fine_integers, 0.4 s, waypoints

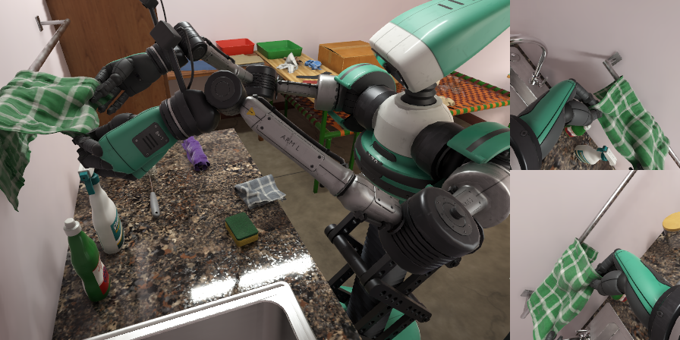R 721 -96 593, 65 71 -27, 66 -71 -26, 0, tips 13 43 124, 21 49 125, 3 48 126, -13 47 122, -27 49 109. L 722 79 590, 65 -71 -28, -66 -70 27, 0, tips 15 -40 125, 22 -51 126, 6 -47 125, -13 -47 121, -28 -49 110. Base. Camera 626 554 826, -27 -78 -57, -94 33 -1
72073,-9642,59277,-20204,-5711,-13512,0,1347,4289,12414,2133,4916,12530,300,4848,12613,-1277,4724,12174,-2747,4901,10936,72247,7892,58975,20226,-5618,13397,0,1516,-4048,12498,2188,-5088,12584,610,-4736,12519,-1300,-4707,12117,-2799,-4869,10951,0,0,0

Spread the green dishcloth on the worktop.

66367,-9629,63278,-20713,-5417,-12671,0,2090,8064,10188,1852,2607,11328,482,3624,11921,-1276,4793,12172,-2706,4972,10925,66507,8200,62982,20648,-5229,12554,0,2056,-8073,10205,1818,-2604,11384,476,-3668,11905,-1295,-4729,12156,-2772,-4907,10949,-10,-11,0
